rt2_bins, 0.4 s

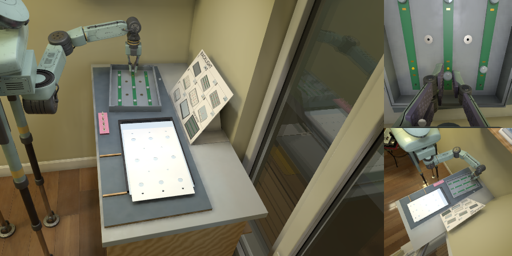R 664 384 70, 0 0 -100, -99 13 0, 14. Base. Camera 397 -1121 913, 32 71 -63, 94 -31 13

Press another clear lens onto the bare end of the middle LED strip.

0 128 128 118 128 128 128 240 128 128 128
